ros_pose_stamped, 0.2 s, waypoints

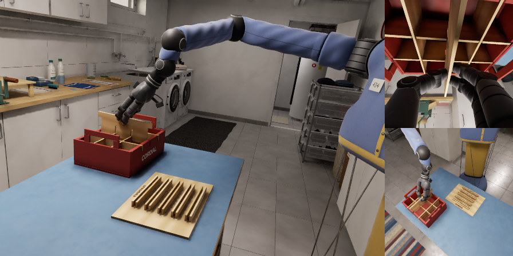R 980 -295 1025, 55 -14 -82, 35 93 7, 0, tips 0 -12 176, 15 9 178, -15 9 178. Camera 847 785 1330, -12 -95 -29, -99 10 10
pose: {position: {x: 0.9805, y: -0.2949, z: 1.0246}, orientation: {x: 0.179, y: 0.938, z: -0.020, w: 0.295}}
gripper: {position: 0.0000}
thumb: {thumb_x: 0.0000, thumb_y: -0.0124, thumb_z: 0.1761}
index: {index_x: 0.0152, index_y: 0.0089, index_z: 0.1780}
middle: {middle_x: -0.0152, middle_y: 0.0093, middle_z: 0.1778}

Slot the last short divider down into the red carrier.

pose: {position: {x: 0.9784, y: -0.2947, z: 1.0166}, orientation: {x: 0.178, y: 0.938, z: -0.023, w: 0.297}}
thumb: {thumb_x: 0.0000, thumb_y: 0.0080, thumb_z: 0.1659}
index: {index_x: 0.0152, index_y: -0.0100, index_z: 0.1690}
middle: {middle_x: -0.0152, middle_y: -0.0049, middle_z: 0.1716}
